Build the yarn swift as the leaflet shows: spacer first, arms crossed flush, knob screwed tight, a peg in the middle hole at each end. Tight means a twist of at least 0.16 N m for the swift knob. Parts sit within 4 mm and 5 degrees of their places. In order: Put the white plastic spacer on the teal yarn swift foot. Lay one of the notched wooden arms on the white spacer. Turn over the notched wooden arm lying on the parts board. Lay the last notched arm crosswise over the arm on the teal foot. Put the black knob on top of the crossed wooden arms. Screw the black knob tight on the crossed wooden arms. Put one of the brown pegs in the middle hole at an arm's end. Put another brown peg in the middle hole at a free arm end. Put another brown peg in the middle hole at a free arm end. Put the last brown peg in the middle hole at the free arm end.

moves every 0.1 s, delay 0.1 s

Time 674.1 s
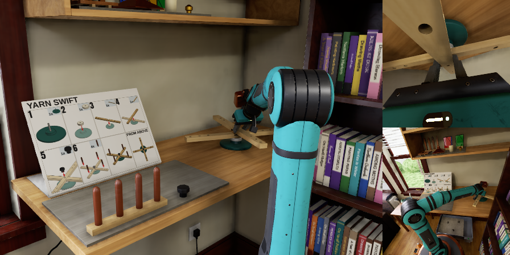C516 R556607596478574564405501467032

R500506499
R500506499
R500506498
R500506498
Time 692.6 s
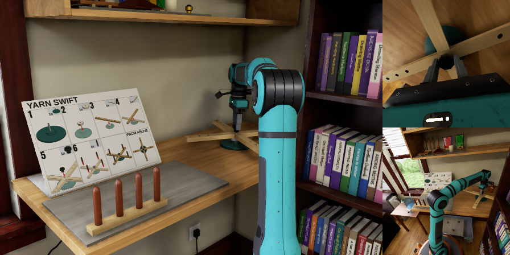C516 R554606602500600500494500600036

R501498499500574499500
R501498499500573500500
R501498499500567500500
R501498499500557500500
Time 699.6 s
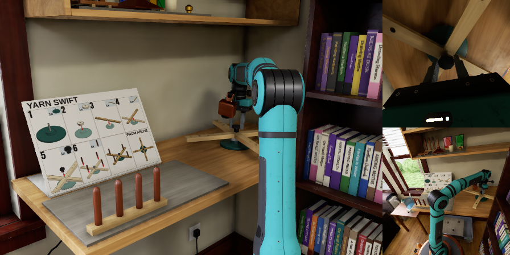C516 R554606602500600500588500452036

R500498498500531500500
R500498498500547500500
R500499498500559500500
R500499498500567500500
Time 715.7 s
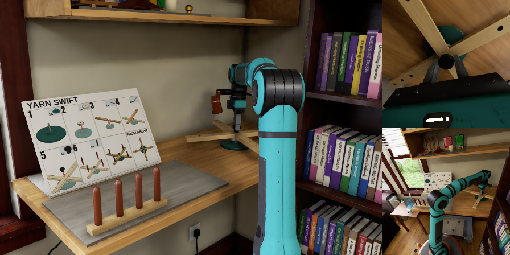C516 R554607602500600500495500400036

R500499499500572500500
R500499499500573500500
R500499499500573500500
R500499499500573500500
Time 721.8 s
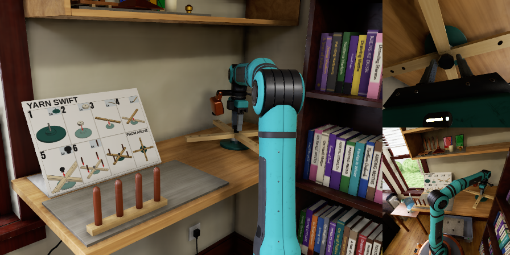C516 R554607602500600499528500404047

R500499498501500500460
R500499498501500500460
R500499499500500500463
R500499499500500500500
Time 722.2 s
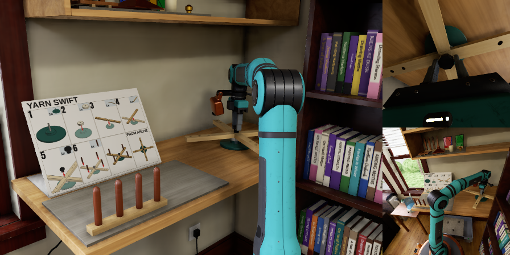C516 R554607602500600500527500404036

R500499499500506500500
R500499499500517500500
R500499499500533500500
R500499499500548500500
R500499499500559500500
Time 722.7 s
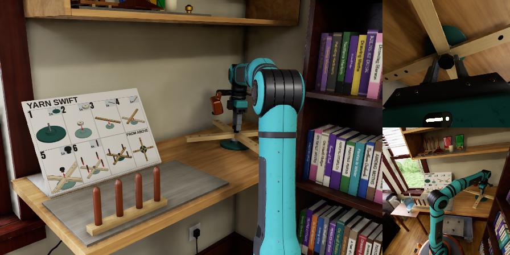C516 R554607602500600500513500401036

R500499499500567500500
R500499499501571500500
R500499499501573500500
R500499499500573500500
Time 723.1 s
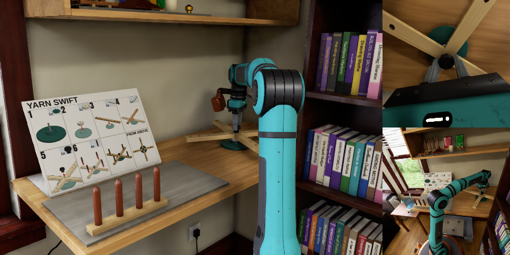C516 R554607602500600500447500415036

R500499499500573500500
R500499499500573500500
R500499499500574500500
R500499499500574499500
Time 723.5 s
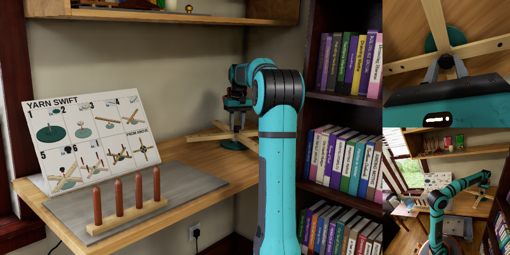C516 R554607602500600500402500479036

R500499499500574499500
R500499499500573499500
R500499499500563499500
R500499499500544499500
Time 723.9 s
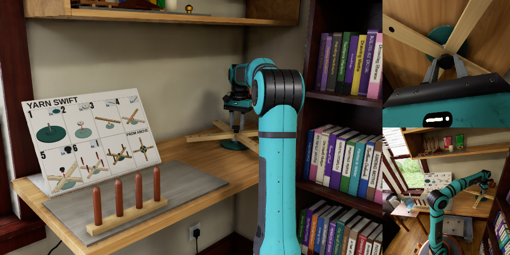C516 R554607602500600500417500556036

R500499499500526499500
R500499499500515499500
R500499499500511500500
R500499499500510500500
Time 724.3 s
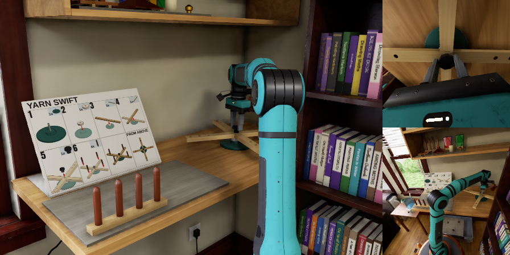C516 R554607602500600500447500585036

R500499499500509500500
R500499499500509500500
R500499499500509500500
R500499499500509500500
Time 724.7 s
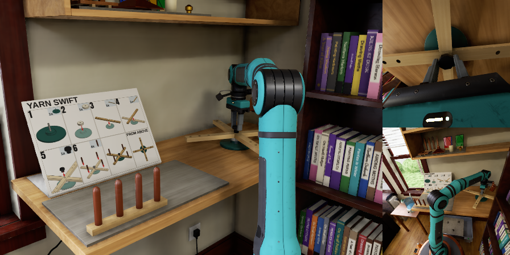C516 R554607602500600500456500590036

R500499499500509500500
R500499499500509500500
R500499499500512500500
R500499499500518500500
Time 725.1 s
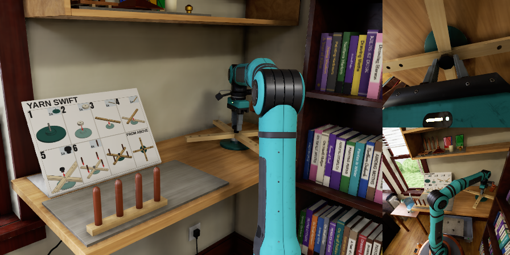C516 R554607602500600500466500594036

R500499499500523500500
R500499499500527500500
R500499499500528500500
R500499499499528500500
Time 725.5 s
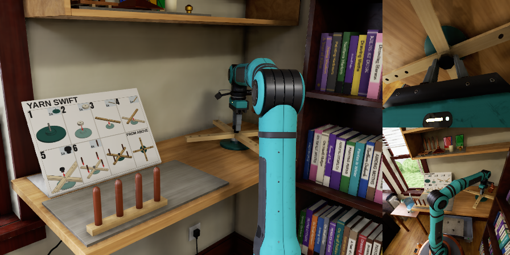C516 R554607602500600500487500599036

R500499499499525500500
R500499499499520500500
R500499499499515500500
R500498499500495500500
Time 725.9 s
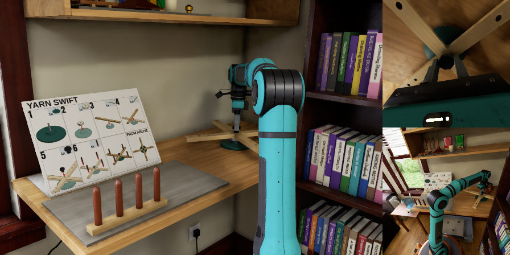C516 R554607602500600500515500599036

hold
hold
hold
hold
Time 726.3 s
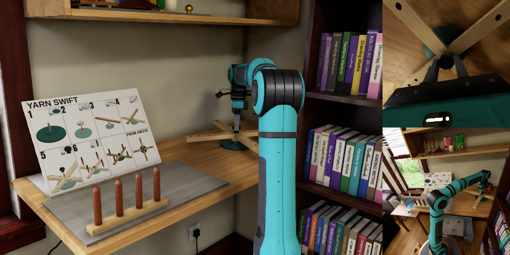C516 R554607602500600500513500599036

R500498499500500500500
R500498499500501500500
R500498499500502500500
R500498499500503500500
hold
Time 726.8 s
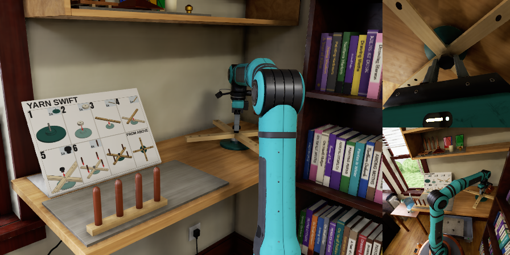C516 R554607602500600500513500599036

hold
hold
hold
R500498499500500500516
hold
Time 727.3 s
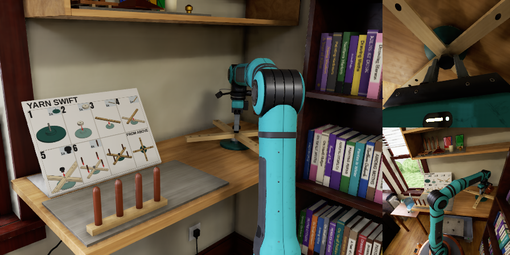C516 R554607602500600500515500599036

hold
hold
R500499498
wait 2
R500488498500500500491
R499478496501499500500
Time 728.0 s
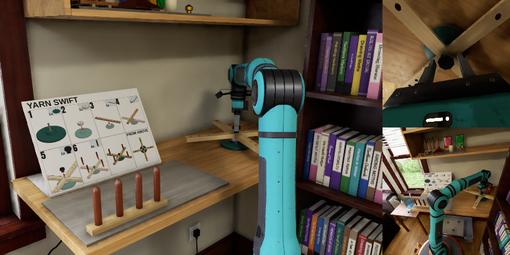C516 R554607602500600500515500599052

R494468484502496499500
R487465469504491498500
R479469449506484497500
R473477435508478496500
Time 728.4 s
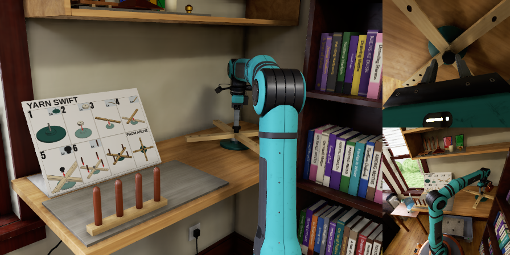C516 R553600599501600502512498599043

R470485426509474495500
R468489423511471494500
R467492423512468493500
R467493423513465493500
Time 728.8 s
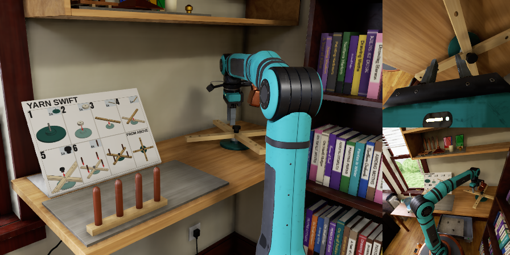C516 R544594578504599512485489598043

R467494425513463493500
R468495427513462493500
R469495430513462493500
R469496432514461493500
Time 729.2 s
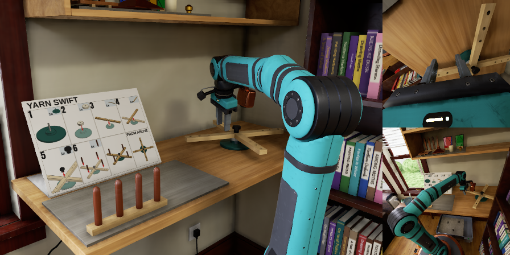C516 R534592554504596528448478583043

R470497434514461493500
R470497435514461493500
R470498436514461493500
R469498435514461493500
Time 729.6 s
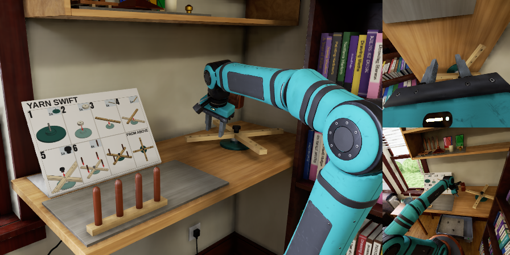C516 R525591533497590543417474549043

R469498434514461493500
R468498432513461493500
R469499434512464494500
R470500438511467494500
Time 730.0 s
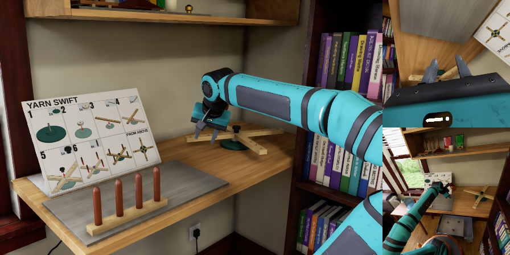C516 R515591512484584552403478506043

R473501442509471495500
R475501447508475496500
R476502450507478497500
R477502452506479497500
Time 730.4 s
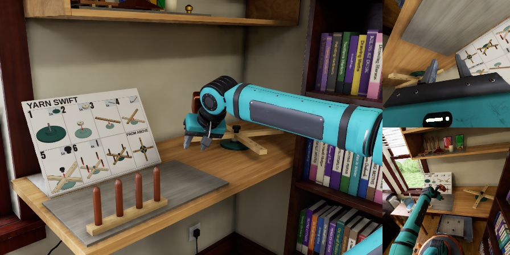C516 R507591493472579555405486471043

R478503454505481497500
R479503456505483497500
R480503458504484497500
R479504459504485497500
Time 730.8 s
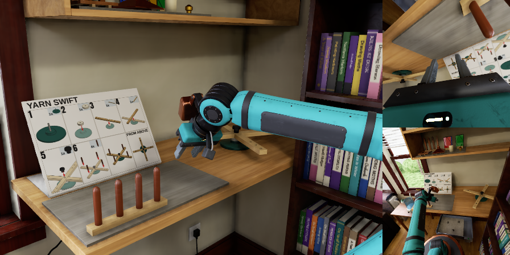C516 R500592478463576554413492451043

R478505458504485497500
R477506458504486498500
R476508459504486498500
R476511472503489498500
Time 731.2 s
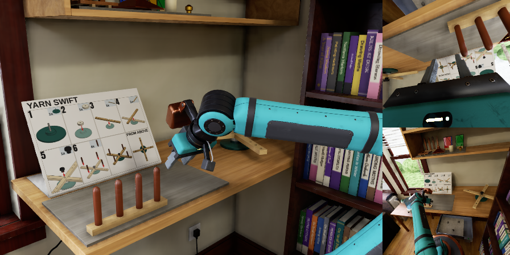C516 R494594465457574552422498437043

R477515486
R482513497
hold
hold
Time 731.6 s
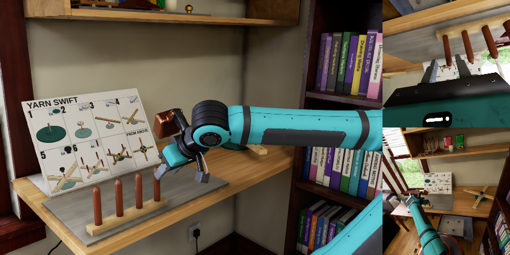C516 R487598458453573550428502430043

hold
R499499499
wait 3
R499500500
hold
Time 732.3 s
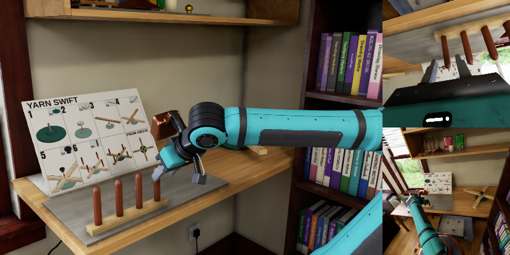C516 R486598458453573549429501430043

hold
R499500499
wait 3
R496503504500500500503
R492508508499501501500
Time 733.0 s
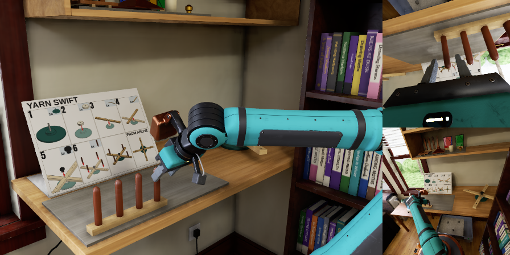C516 R486599458453573549429501430043

R488512513
R486514514499502501496
R487514514500501500500
R488512512
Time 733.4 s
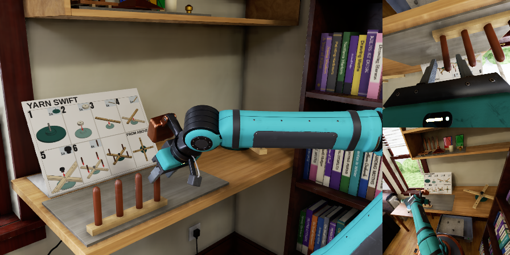C516 R483602462453574549428500431046

hold
hold
hold
R499500500
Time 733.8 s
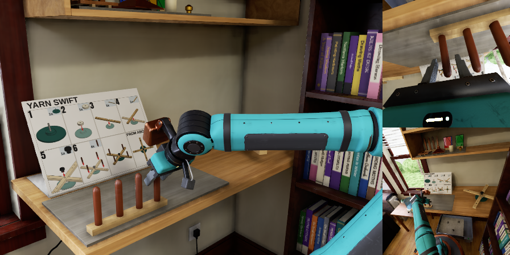C516 R480605465453574549428500431042

hold
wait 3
R500499500500500500460
R500499500500500500460
R500499499500500500460
